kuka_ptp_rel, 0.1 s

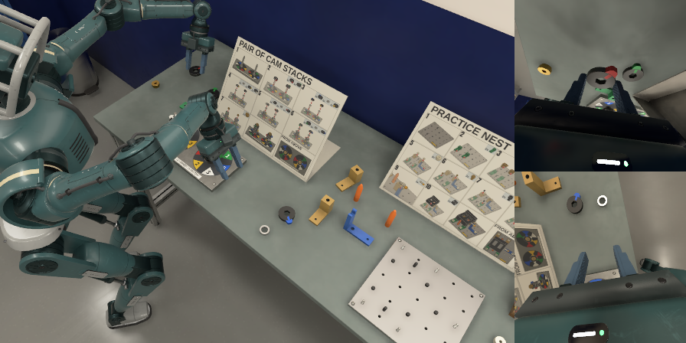R joints 124 21 -127 98 -81 81 128, 499 -175 140, 20 -38 -90, -88 -47 0, 47. L joints 96 45 -109 52 123 -98 51, 516 362 76, -30 -32 -90, 72 -69 0, 49. Torso joints 328. Base. Camera 356 -829 1038, 19 56 -81, 95 -32 0

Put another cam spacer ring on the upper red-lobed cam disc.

R: PTP_REL {A1 -2.28, A2 2.80, A3 0.33, A4 -1.15, A5 -2.83, A6 0.59, A7 0.08}
L: PTP_REL {A1 0.50, A2 -1.24, A3 -0.26, A4 2.51, A5 -2.23, A6 -1.38, A7 -6.49}
L: GRIP(38.8)
